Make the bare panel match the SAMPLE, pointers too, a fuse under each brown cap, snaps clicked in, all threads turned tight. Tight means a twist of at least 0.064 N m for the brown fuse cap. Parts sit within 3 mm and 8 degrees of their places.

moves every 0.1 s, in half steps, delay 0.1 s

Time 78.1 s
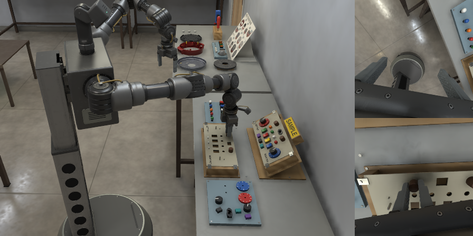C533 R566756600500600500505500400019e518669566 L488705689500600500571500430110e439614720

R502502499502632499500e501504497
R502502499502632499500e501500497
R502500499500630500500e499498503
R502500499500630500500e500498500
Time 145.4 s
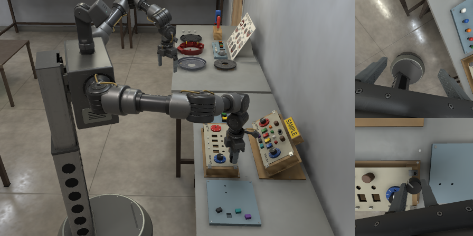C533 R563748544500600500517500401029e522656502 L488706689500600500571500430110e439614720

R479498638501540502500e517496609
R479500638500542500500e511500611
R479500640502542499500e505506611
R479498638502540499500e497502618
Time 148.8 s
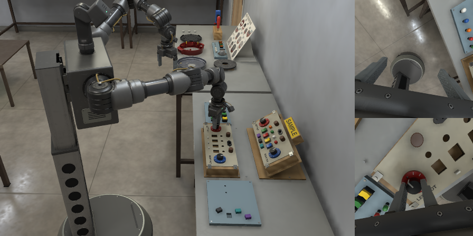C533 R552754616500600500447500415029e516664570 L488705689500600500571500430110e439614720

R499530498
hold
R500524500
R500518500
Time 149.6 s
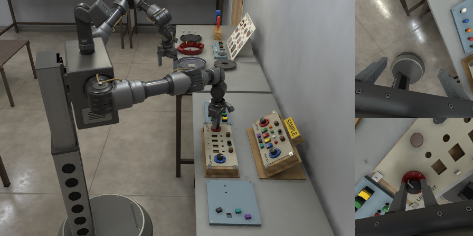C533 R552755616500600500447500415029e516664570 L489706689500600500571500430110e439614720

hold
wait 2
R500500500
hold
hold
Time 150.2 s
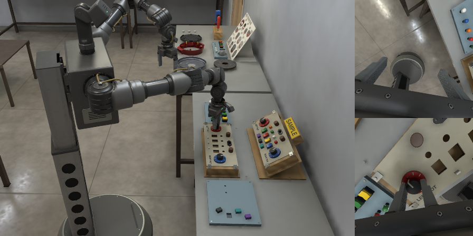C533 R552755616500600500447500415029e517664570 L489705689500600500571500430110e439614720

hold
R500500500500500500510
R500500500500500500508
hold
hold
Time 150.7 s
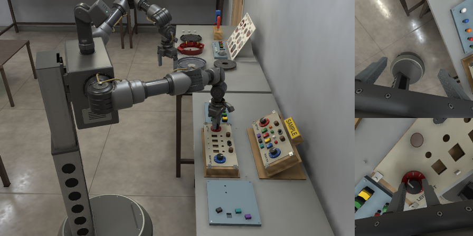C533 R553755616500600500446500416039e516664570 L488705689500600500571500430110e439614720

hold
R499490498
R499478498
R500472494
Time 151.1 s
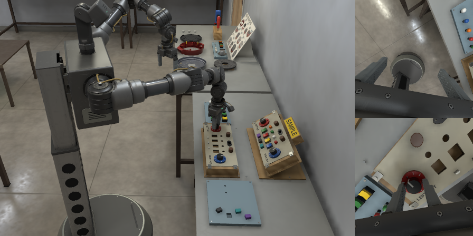C533 R553754616500600500447500415037e517664570 L489706689500600500571500430110e439614720

R500478487500502500500
R502488465500506500500
R504494443500512500495
R508498412500518500500
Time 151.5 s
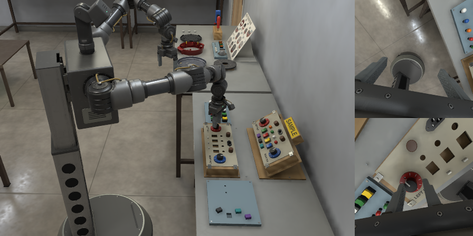C533 R553750611500600500444500417037e519660565 L488706689500600500571500430110e439614720

R509500386501522502500
R510500366501526502500e529480366
R511500357500528500500e518476365
R510500354500528500500e509482362
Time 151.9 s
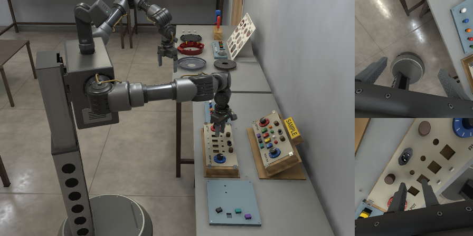C533 R555750589500600500432500427032e525659543 L489705689500600500571500430110e439614720

R510500355501528502500e499492366
R512500353501528502500
R510500355500528500500
R510500355498528501500
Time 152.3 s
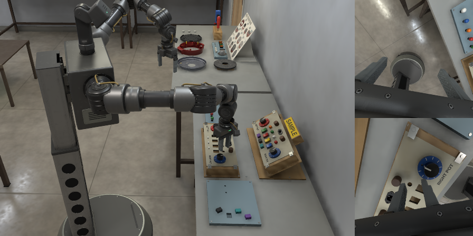C533 R557750560500600501419500441032e525656517 L488706689500600500571500430110e439614720

R510500355498528501500
R510500355500528500500
R512500355500528500500e463498405
R512500355500528500500e461494416
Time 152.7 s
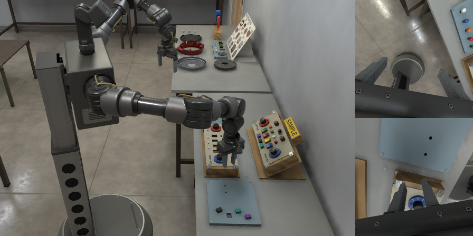C533 R559750531500600500409500458032e519657494 L489706689500600500571500430110e439614720

R511500357500528500500
R509500358500528500500
R511498364500526500500
R510504377498524501500
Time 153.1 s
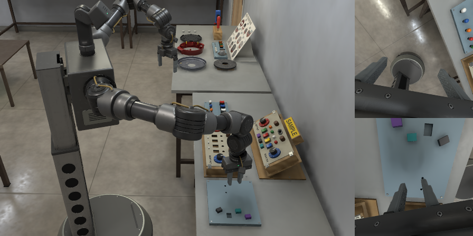C533 R561750503500600501403500476032e511657478 L488705689500600500571500430110e439615720

R507512399498520501500
R506528430498514501500
R503542456499508498500
R502542478499504498500
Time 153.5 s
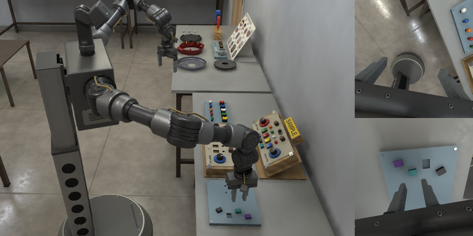C533 R562753484499600500401500488032e507659472 L488705689500600500571500430110e439615720

R501532491
R500516500
hold
R501500502
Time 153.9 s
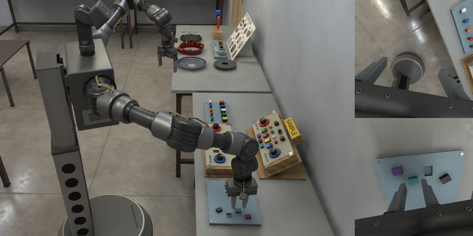C533 R562759482500600500401500489032e507663472 L489705689500600500571500430110e439615720

hold
hold
R500502500
R501506502
R501514502
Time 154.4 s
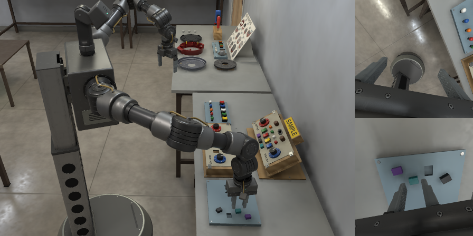C533 R562759482500600500401500489032e507663472 L489705689500600500571500430110e439615720

R501522502
R500526500
R500524500
R500520500
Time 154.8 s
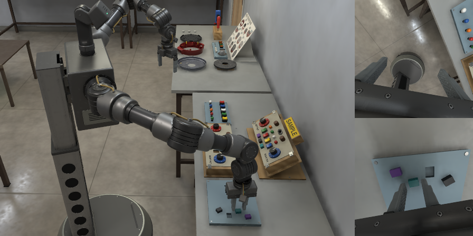C533 R563763483500600500401500489032e508665473 L488706689500600500571500430110e439615720

R500512500
R500506500
hold
hold
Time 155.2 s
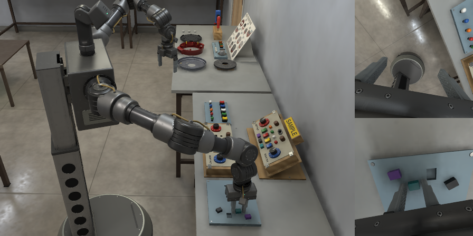C533 R563766483500600500401500489032e508667474 L488705689500600500571500430110e439615720

R500498500500500500468
hold
hold
hold
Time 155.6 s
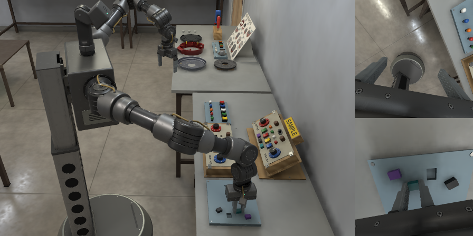C533 R563766483500600500401500489021e508667474 L488705689500600500571500430110e439615720

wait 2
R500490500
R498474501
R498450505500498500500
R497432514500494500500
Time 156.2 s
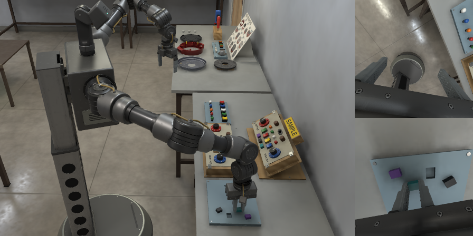C533 R562763483500600500401501489021e508666473 L489706689500600500571500430110e439615720

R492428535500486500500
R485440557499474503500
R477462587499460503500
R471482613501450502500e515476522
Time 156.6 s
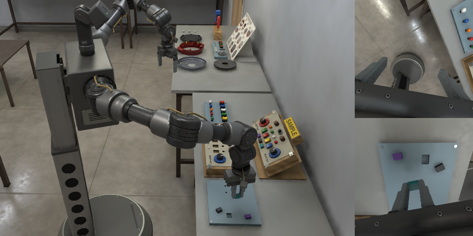C533 R560750491500600500403500477021e507659472 L488705689500600500571500430110e439615720

R467496630500442500500
R466498638500438500500
R464500644500436500500
R462500644501436502500
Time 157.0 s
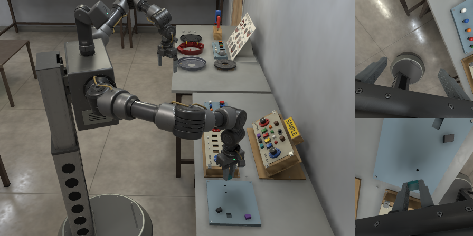C533 R554749516500600499420500441021e511656478 L488705689500600500571500430110e439615720

R464500644501436502500e540486585
R465500641500436500500
R465500641500436500500
R464500639502436499500
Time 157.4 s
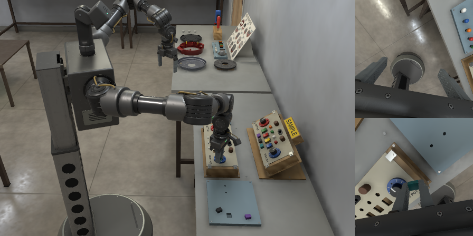C533 R547749545500600499453499412021e519654495 L489706689500600500571500430110e439615720

R467500625503444501500
R471500607500452500500
R479508580500464500500e511498575
R485518557500474500500
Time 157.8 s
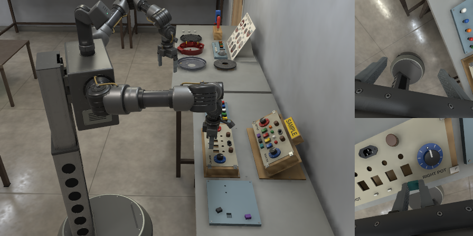C533 R541749569500600499489500401021e524653514 L489706689500600500571500430110e439615720

R492524531500486500500
R498522511
R500514500
hold
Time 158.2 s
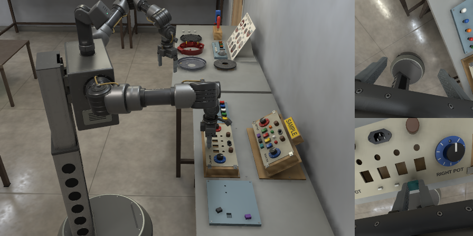C533 R540753574500600499498499400021e525655523 L489706689500600500571500430110e439615720

hold
hold
R500500500
R500504500
R499506498
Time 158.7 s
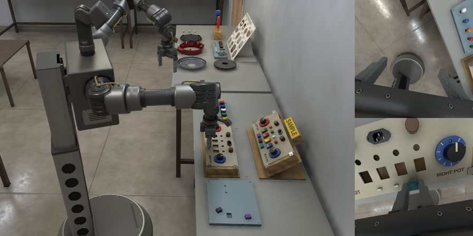C533 R540754574500600499497499400021e525656523 L488706689500600500571500430110e439615720

R499508498
R500508500
R500510500
R500508500
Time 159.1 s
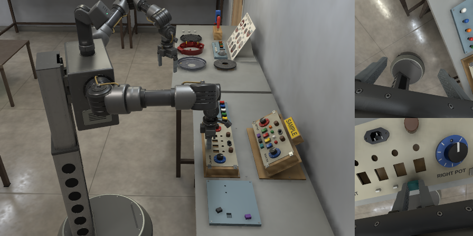C533 R540755574500600499497499400021e525657523 L488705689500600500571500430110e439615720

R500508500
R500506500
R500504500
R500502500
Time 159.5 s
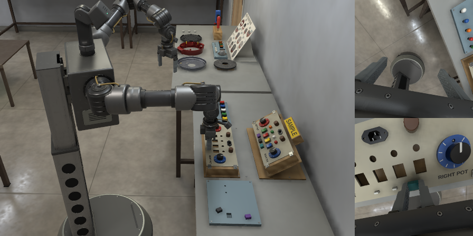C533 R540757574500600499497499400021e526658523 L488706689500600500571500430110e439615720

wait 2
R500508500
R500516500
R500522500
R500528500501498502500
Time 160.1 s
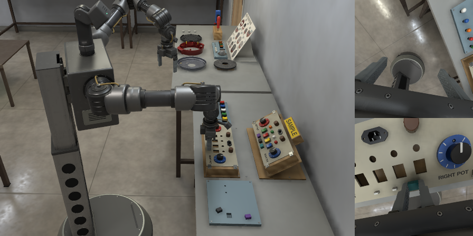C533 R540757574501600500497500400021e526658523 L488705689500600500571500430110e439615720

R500528500
R500530500
R500524500
R500518500
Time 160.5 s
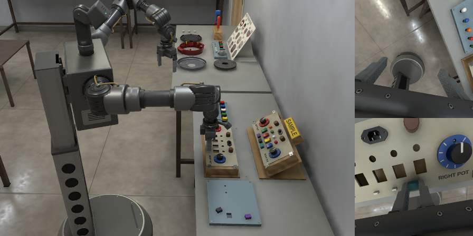C533 R540757574501600500498500400021e526659523 L488705689500600500571500430110e439615720

R500508500
R500500500
R500496500500500500500
hold
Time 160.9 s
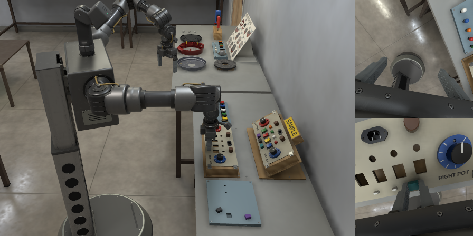C533 R540757574500600500498500400021e526658523 L488706689500600500571500430110e439615720

hold
R498498501
hold
hold
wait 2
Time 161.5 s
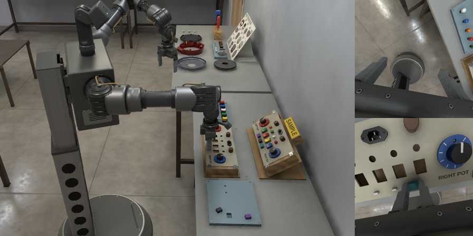C533 R540757574500600500498500400021e526658523 L489705689500600500571500430110e438615720

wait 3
R500500500500500500510
R500500500500500500508
hold
hold
R499500498
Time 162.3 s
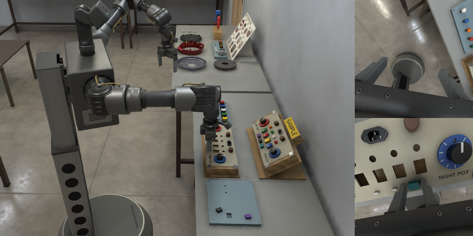C533 R540757574500600500497500400029e526658523 L488705689500600500571500430110e439615720

R499492498
R500480500
R500468496500502500500
R500460487500504500503
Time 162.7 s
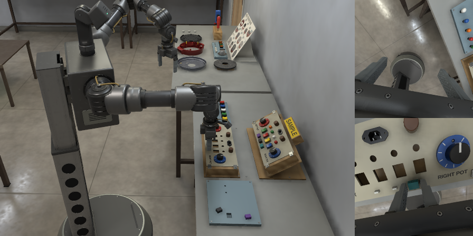C533 R540756574500600500498500400029e525657522 L489706689500600500571500430110e439615720

R501468468500510500500
R503482444500518500500
R505494415500530500500
R505500387500538500500
